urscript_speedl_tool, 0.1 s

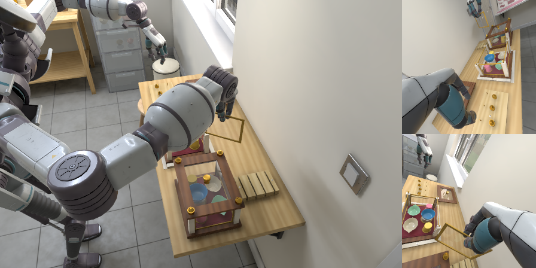R 87 715 837, 2 100 2, 40 -2 92, 0, tips 21 48 153, 33 67 155, 9 68 155. L -217 829 1408, 0 100 0, -86 0 51, 19, tips 21 -31 153, 23 -86 155, 9 -55 93. Base. Camera 1067, 1 70 72, 100 -1 0

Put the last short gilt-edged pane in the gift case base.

speedl(in_tool([0.219, 0.090, 0.023, -0.04, 0.01, -0.88]), a=5) # right
rq_move(255) # right
set_thumb([0.000, 0.000, 0.000]) # right
set_index([0.000, 0.000, 0.000]) # right
set_middle([0.000, 0.000, 0.000]) # right
speedl(in_tool([0.000, 0.000, 0.000, 0.00, 0.00, 0.00]), a=5) # left
rq_move(215) # left
set_thumb([0.000, 0.000, 0.000]) # left
set_index([0.000, 0.000, 0.000]) # left
set_middle([0.000, 0.000, 0.000]) # left
set_base([0.000, 0.000, 0.00])
